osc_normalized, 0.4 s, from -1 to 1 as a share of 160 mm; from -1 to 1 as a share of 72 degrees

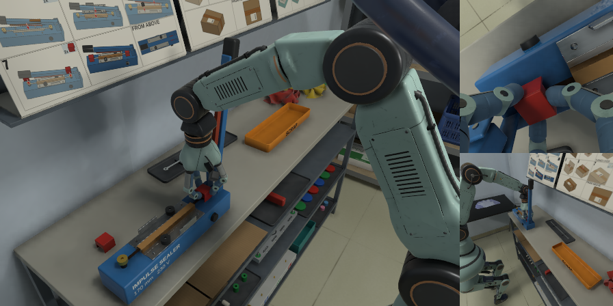R 475 -3 931, 0 -6 -100, 87 49 -3, 27, tips 0 -22 146, 16 9 145, -20 13 146. Base. Camera 51 494 1489, 47 -68 -57, -82 -58 1

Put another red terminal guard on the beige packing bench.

[-0.001, 0.003, 0.019, 0.000, 0.000, 0.000, 0.83, 0.000, -0.030, 0.021, 0.035, 0.025, 0.031, -0.036, 0.014, 0.028, 0.000, 0.000, 0.000]
